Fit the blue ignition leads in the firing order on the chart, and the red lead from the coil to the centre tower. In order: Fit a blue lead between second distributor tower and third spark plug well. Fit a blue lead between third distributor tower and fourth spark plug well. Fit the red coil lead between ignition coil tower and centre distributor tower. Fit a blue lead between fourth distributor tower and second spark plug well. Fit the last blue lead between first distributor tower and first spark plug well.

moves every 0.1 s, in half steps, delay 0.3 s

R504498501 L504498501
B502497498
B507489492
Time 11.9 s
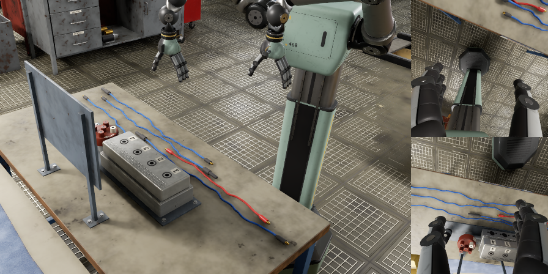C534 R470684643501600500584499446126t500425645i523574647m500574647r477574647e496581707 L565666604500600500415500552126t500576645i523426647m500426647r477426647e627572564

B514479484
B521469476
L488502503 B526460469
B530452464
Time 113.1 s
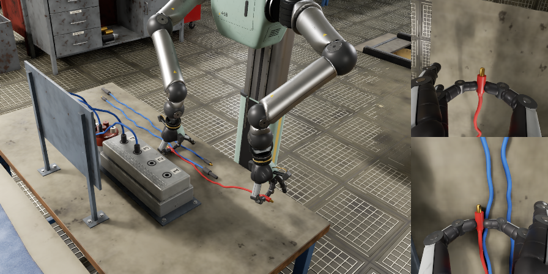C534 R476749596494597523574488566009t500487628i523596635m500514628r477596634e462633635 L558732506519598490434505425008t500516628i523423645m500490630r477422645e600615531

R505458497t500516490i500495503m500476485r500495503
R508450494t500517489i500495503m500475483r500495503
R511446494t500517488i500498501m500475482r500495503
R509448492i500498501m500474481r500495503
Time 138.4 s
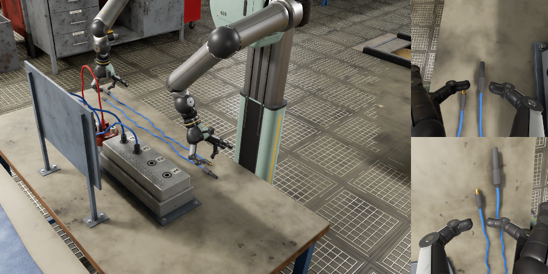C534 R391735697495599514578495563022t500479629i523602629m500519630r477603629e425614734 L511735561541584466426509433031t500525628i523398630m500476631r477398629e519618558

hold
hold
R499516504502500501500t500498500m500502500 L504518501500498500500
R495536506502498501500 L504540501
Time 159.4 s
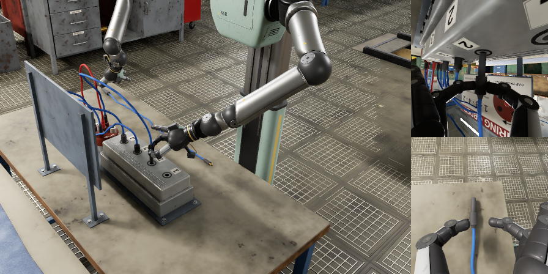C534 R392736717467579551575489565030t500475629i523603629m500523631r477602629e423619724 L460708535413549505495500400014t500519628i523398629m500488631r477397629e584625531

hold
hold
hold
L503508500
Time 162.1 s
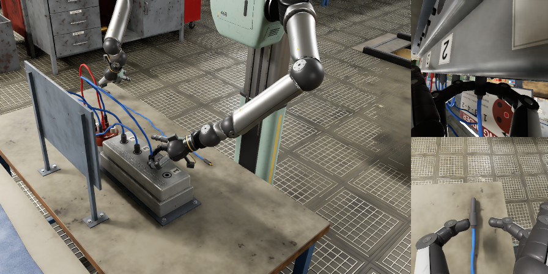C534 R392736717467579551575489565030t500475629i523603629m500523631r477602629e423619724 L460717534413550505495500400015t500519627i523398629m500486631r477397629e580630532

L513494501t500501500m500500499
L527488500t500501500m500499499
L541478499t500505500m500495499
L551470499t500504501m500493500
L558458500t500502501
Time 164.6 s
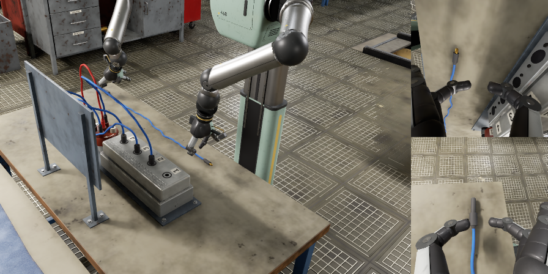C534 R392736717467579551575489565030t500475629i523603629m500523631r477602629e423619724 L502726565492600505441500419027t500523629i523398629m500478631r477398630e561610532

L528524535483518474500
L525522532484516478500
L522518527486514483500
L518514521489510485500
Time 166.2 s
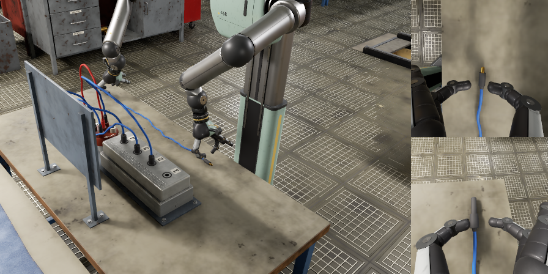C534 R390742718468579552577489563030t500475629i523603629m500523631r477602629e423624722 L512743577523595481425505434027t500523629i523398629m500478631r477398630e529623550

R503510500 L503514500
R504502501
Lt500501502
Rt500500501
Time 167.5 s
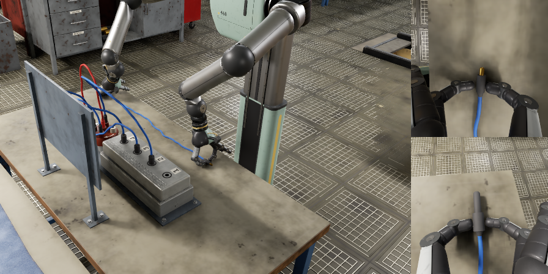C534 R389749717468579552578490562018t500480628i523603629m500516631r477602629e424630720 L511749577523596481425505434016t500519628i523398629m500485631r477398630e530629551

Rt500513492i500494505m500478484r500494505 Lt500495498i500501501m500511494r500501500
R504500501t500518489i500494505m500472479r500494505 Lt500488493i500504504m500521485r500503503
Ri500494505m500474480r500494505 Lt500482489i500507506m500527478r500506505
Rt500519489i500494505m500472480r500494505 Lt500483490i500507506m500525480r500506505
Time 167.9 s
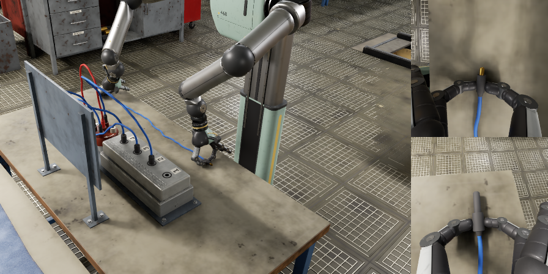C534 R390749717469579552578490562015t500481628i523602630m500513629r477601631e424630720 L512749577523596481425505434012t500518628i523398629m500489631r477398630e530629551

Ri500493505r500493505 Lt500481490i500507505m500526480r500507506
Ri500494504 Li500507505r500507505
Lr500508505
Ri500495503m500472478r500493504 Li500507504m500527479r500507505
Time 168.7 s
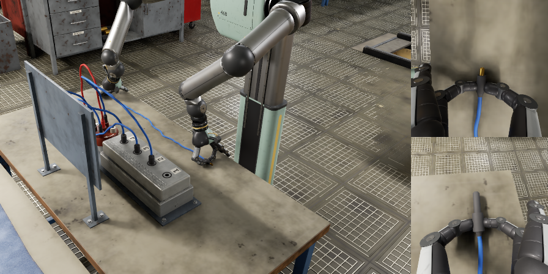C534 R390749717469579553578489562014t500482628i523588641m500513630r477594636e424630720 L512749578523596482425506434008t500516627i523412640m500490630r477404635e530630551

R501490498i500495502 L503492500
R503478497 L501480498499500502500i500504502m500528478
R505464494r500493504 L497466500r500507505
R509454492 L498456506t500484490i500503501m500526480r500506504
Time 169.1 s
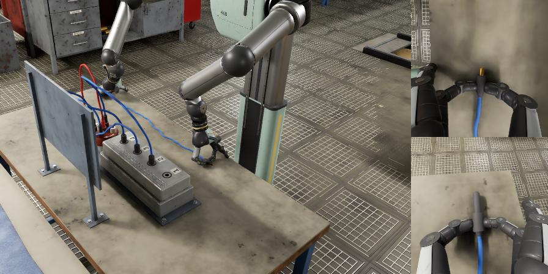C534 R390749718469579553577489562013t500482628i523581644m500513630r477593636e424630720 L512749578523596482425506434008t500515627i523418643m500490630r477405636e530629551

R511448491t500516491i500498501m500475483r500495503 L495450512t500487493i500504501m500522485r500506503
R512444489t500513493i500495502m500480487r500494503 L492446512t500491495i500505502m500517489r500504503
R512450489t500509496m500485492r500494503 L494452510t500493496i500503501m500514492r500504502
R511460491i500498501m500486492r500495503 L495462509t500492496i500501500r500504502
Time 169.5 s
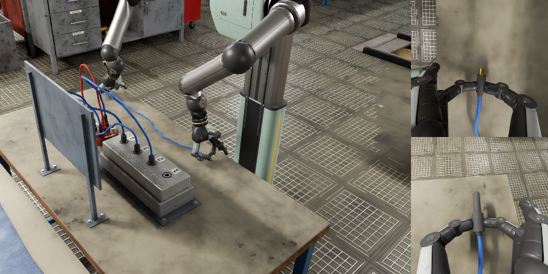C534 R391741716469579552578489562013t500482628i523578645m500513630r477586640e424625724 L511741578523596481425505434007t500515627i523422645m500490630r477412641e530624549

R507478492i500501500 L498478506i500498499r500501500
R504492498i500502499r500497502 Lr500501500
L503500500r500502500
hold
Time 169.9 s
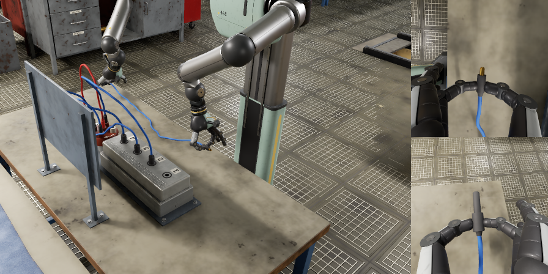C534 R393732714469579552578490562014t500481628i523575646m500513630r477580644e424621726 L509732581523596481425505434008t500516628i523426646m500490630r477418644e529619549

Li500499500r500504501
hold
R504498498 L504500498
R504496498
R504496498
hold
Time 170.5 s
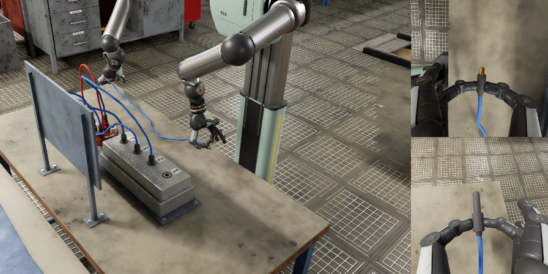C534 R393732714469579553578489562014t500481628i523576645m500513630r477577645e424621726 L509732581523596481425505434008t500516628i523423645m500490630r477423645e529619549

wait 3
Ri500512494r500512493
Ri500519489r500519489
Ri500519489r500519489
Ri500515490r500515489
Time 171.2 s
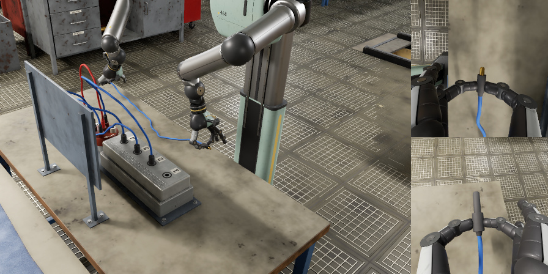C534 R393731714469579553578489562014t500481628i523576645m500513630r477577645e423621726 L509732581523596481425505434008t500516628i523423645m500490630r477423645e529619549

Ri500511492r500510492
Ri500507494
Rr500505495
Rr500502498
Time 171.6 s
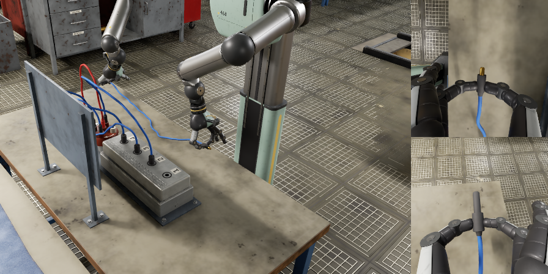C534 R393731714469579553578489562014t500481628i523598633m500513630r477599632e423621726 L509732581523596481425505434008t500516628i523423645m500490630r477423645e529619549

hold
hold
R510484485496504499500 L509486487502496501500
R519470469491506498500e494476492 L518470470502494504500
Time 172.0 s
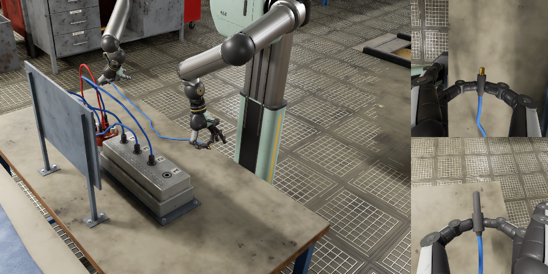C534 R393731714469579553578489562014t500481628i523600631m500513630r477602630e423621726 L509732581523596481425505434008t500516628i523423645m500490630r477423645e529619549

R527456454487510497500e491460486 L524456457502492504500
R532446445486512495500e490452484 L529448448503488505500
R537440437484514494500e492450485 L534438440502486507500
R539434431481516494500e493448486 L538432432502486507500
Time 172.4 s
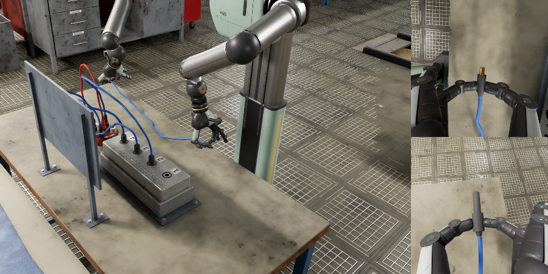C534 R396726708472583549580492559014t500482628i523600632m500513630r477602630e422616725 L512727575522596483428504431008t500516628i523423645m500490630r477423645e536615543

R542430428480516493500 L538428429503484508500t500491495m500513493
R542428428478516492500e500438484 L536428428505484507500
R542428425478516492500e500434479 L536426428505484507500
R540428424480516493500e503440481 L537428427503484508500e596442488
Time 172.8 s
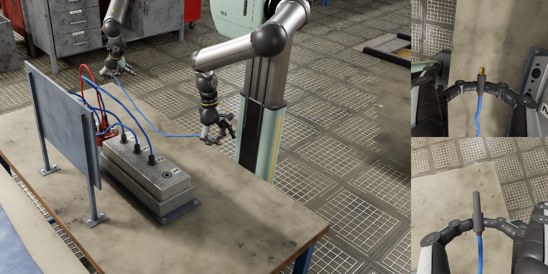C534 R404713693481590539586496551014t500482628i523600632m500513630r477602630e421605723 L519712561518598487436502424008t500516628i523423645m500490630r477423645e556603533

R540430424480518493500e503450484 L537430427502484507500e588440497
R537432421477518493500e506446484 L530430426503482508500e587456501
R534438418477518493500e507450480 L527434423503480508500
R528440413477520493500e506462478 L521438418502480510500
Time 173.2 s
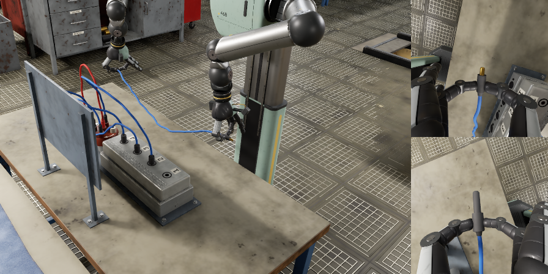C534 R412698676489596526592499540014t500482628i523600632m500513630r477602630e422592720 L526697544513599492445501416008t500516628i523423645m500490631r477423645e578591530

R521446409477522493500 L514446414502478513500
R513452406478524494500 L505452412504476514500
R506464402477526496500 L495462411504476514500
R496472398477528496500 L485470407502474515500
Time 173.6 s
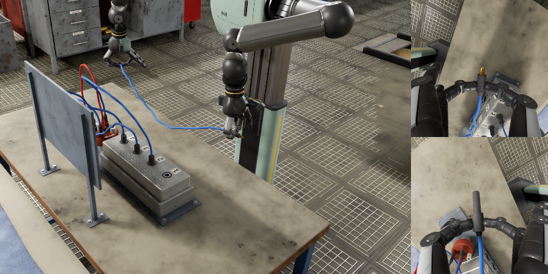C534 R418685657496599511597501525014t500482628i523600632m500513630r477602630e423584716 L530683526506600496459499409008t500516628i523423645m500490631r477423645e596588531

R489480397479528497500 L477480408503472518500
R486488397480528499500 L474488411503470518500
R489492397480526499500 L473492415503472518500t500490494m500515491
R499494398480524499500e502506440 L476494421501474517500m500514491r500500501
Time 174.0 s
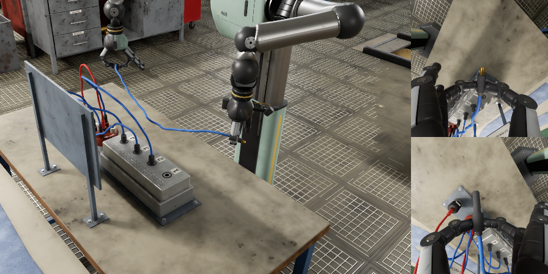C534 R418679633499600495600501505014t500482628i523600632m500513630r477602630e422583707 L527677506494600500478499402008t500516628i523423645m500490631r477423645e599589531

R514494398482522500500 L485498432500478516500t500489493m500516490
R532498403485520502500 L495502445501482514500t500487492m500519487
R550500409487514502500 L506504460501486511500t500488493m500519488
R558502421490508502500 L511506472498490509500t500492495i500501500m500513492r500502500
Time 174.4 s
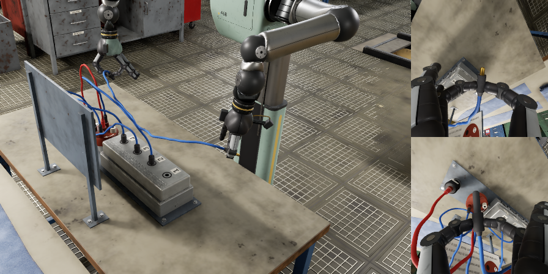C534 R417678610498598483599499486014t500482628i523600632m500513630r477602630e423585695 L522676489482598500497500400008t500516628i523423645m500490631r477422645e596591531

R541500453494504500500 L509504487498494506500r500501500
hold
R499498504497500500500 Li500499500r500499500
R496500507
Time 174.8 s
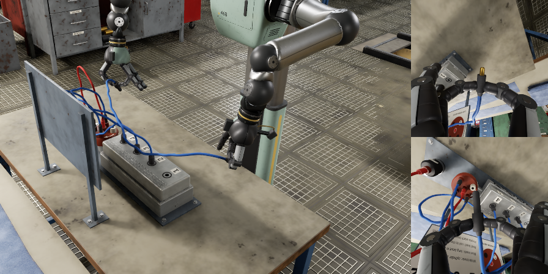C534 R427678593495597477598500479014t500482628i523600632m500513630r477602630e425587682 L523678481475597499505500400008t500516628i523424646m500490631r477424646e597593530

hold
hold
hold
R533500468497502500500e512502462 L510504495500498503500
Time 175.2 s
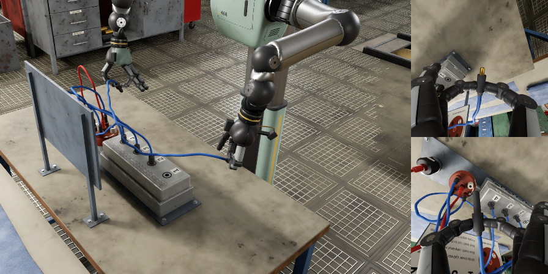C534 R427679593495597476598499478014t500482628i523600632m500513630r477602630e424587682 L523678482475597498505500400008t500516628i523423645m500490631r477423646e597593530

R564504436494504500500e524504430 L518508489499496504500
R577506421493506502500e531510416 L522512484499494507500
R578504420493506502500e535510417 L521512482499494507500
R575504423493504502500 L520510483498496506500
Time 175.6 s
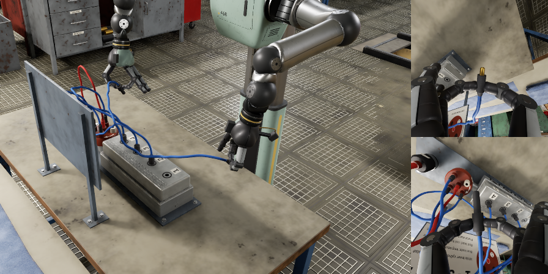C534 R433679586495596474597499477014t500482628i523600632m500513630r477602630e427587675 L524679480474597498507500400008t500516628i523423646m500490631r477423646e599594531

R573504426493504502500 L517510486499496504500
R573506426493506502500 L516510488500494506500
R573506423492504501500 L517510486499494507500
R573510423492502501500 L522510484498494506500
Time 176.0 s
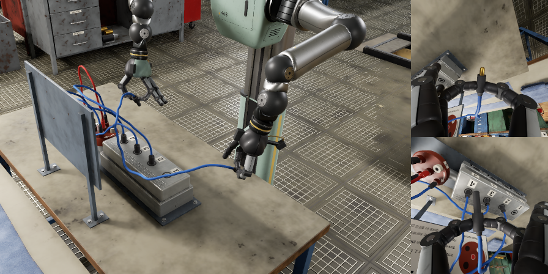C534 R450681567492595470596499473014t500482628i523600632m500513630r477602630e435590658 L529682475470595496510499401008t500516628i523423646m500490631r477423646e602596531

R574516421493502502500e570520426 L522512484498494506500
R568524422493498502500e575522430 L522512484499494507500
R560534422493494502500 L520512483499494507500
R549550426490488502500 L520512483499494507500
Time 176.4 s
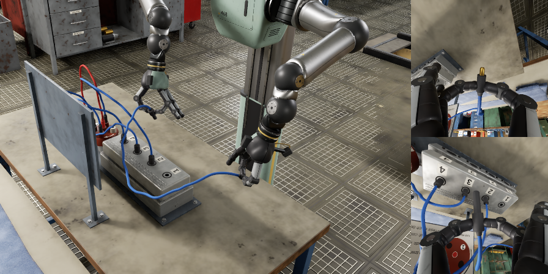C534 R465683549491594466596499471014t500482628i523600632m500513630r477602630e448594642 L533685471466594494515499401008t500516628i523423646m500490631r477423646e606599532

R538560432486486504500 L519510485498496506500
R522552445480488504500 L515506489499496504500
R510538458473492506500 L511504494499496504500
R500522476472496505500 L507502498
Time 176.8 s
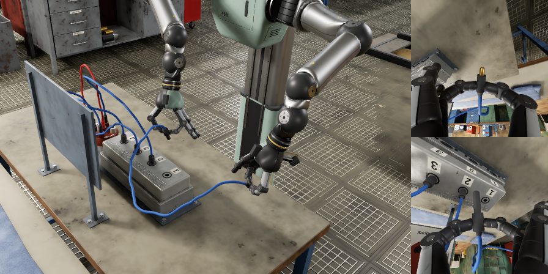C534 R477694532492591460598499478014t500482628i523600632m500513630r477602630e462603630 L537688466462592492519500402008t500516628i523423646m500490631r477423646e608601532

R496512489473498503500 L504500501
R495508490475500505500 L504498501
R496510489475500505500 L504500501499498502500
R496510489475500505500 L504500501
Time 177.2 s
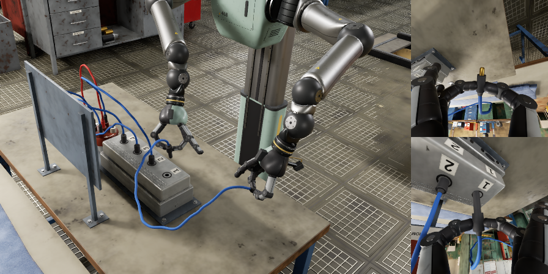C534 R478700524491582443598498482014t500482628i523600632m500513630r477602630e461610631 L539690464460591491521500402008t500516628i523423646m500490631r477423646e609602532

R496508489478500504500 L506500500
R496508489478500504500 L503498500
R498508490476498503500 L502500501
R498508490479498503500 L503500503500500503500
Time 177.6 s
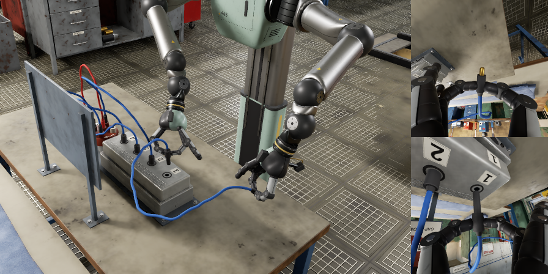C534 R477702520488571430598498482014t500482628i523600632m500513630r477602630e457615634 L540690464459591491522500402008t500516628i523423646m500490631r477423646e610602533

R498506493483500504500 L503498503
R500500497
hold
R500498503497500500500
